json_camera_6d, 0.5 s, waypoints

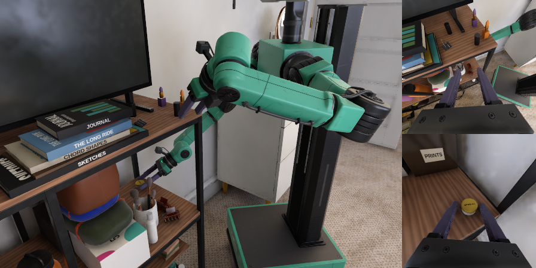R -259 211 1195, -80 61 -1, -31 -40 86, 55. L -27 -56 700, -37 38 84, 84 -25 48, 39. Camera 1219, -2 -90 -43
{"right": {"position": [-0.259, 0.211, 1.195], "rotation": [-0.519, -0.689, -0.506, -0.312, -0.399, 0.862], "gripper": 0.055}, "left": {"position": [-0.027, -0.056, 0.700], "rotation": [-0.398, -0.888, 0.230, 0.839, -0.251, 0.483], "gripper": 0.039}}

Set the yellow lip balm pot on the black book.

{"right": {"position": [-0.263, 0.213, 1.196], "rotation": [-0.523, -0.687, -0.505, -0.310, -0.398, 0.863], "gripper": 0.055}, "left": {"position": [-0.027, -0.057, 0.700], "rotation": [-0.404, -0.885, 0.229, 0.835, -0.255, 0.488], "gripper": 0.039}}
